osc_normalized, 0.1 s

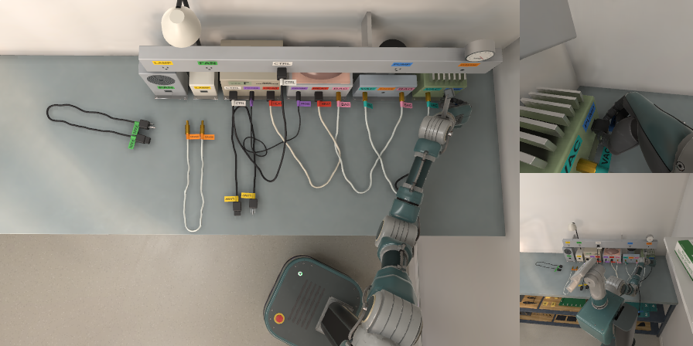R 22 -851 892, 25 -61 -76, -92 -38 0, 10, tips 14 30 123, 15 64 125, 6 45 63, -10 43 56, -22 42 51. Base. Camera 394 -218 2125, 6 -12 -99, -90 -44 0

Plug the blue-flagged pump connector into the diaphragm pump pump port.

[-0.011, 0.003, -0.001, 0.000, 0.000, 0.000, 1.00, -0.009, -0.069, 0.031, -0.016, 0.074, 0.041, 0.000, 0.000, 0.000, 0.000, 0.000, 0.000, 0.000, 0.000, 0.000, 0.001, -0.001, 0.002]
